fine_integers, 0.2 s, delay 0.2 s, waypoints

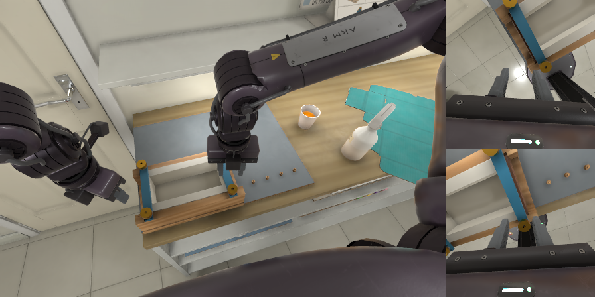R 393 -118 165, 1 1 -100, -26 -97 -1, 39. L 395 162 187, 9 -8 -99, -58 -82 1, 39. Base. Head -16 54. Camera 126 -19 654, 56 -16 -81, -28 -96 0
39313,-11786,16452,-31070,4112,-75,3939,39475,16240,18708,29450,-9342,1675,3950,0,0,0,-2801,9388

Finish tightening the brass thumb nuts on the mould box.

40857,-11941,16352,-31230,-3614,-116,3939,37590,16292,18859,30597,-1538,1420,3950,4,32,1,-2800,9385
